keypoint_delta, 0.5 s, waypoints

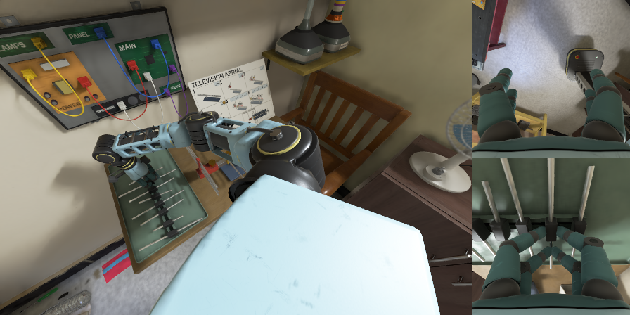R -344 594 352, 17 98 12, -58 1 82, 9, tips 19 -13 129, 19 13 130, -19 5 130, -19 -4 130. L -408 304 -375, 0 100 0, 41 0 91, 112, tips 19 66 131, 19 -66 131, -19 -66 131, -19 66 131. Base. Head -66 52. Camera 1415, 0 79 62, 100 0 0

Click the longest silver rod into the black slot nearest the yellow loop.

R503435501496500509506499494t500527484i500458468m500461466r500539465 L500500500 B500500500 E502500
